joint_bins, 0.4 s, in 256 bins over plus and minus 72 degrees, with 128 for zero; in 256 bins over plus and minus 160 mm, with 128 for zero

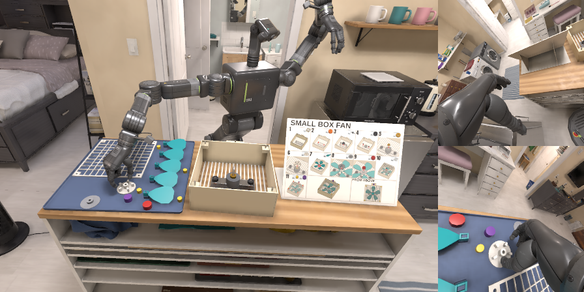R joints 84 92 -80 75 64 -64 50, 390 -734 50, 0 0 -100, 51 -86 0, 29, tips 15 16 125, 15 77 125, 6 44 74, -10 40 66, -21 39 60. L joints 17 135 47 105 133 -92 43, 262 239 442, 0 0 -100, -100 0 0, 96, tips 15 12 123, 21 -106 124, 4 -106 125, -13 -107 122, -28 -104 102. Torso joints 272. Base. Camera 1128 -680 640, -76 35 -55, 40 92 3

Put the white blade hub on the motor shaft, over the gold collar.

124 128 125 128 128 133 131 78 128 128 128 128 128 128 128 128 128 128 128 128 128 128 128 128 128 128 128 128 128 128 255 128 128 128 128 128 128 128 128 128 128 128 128 128 128 128 128 128 128 128
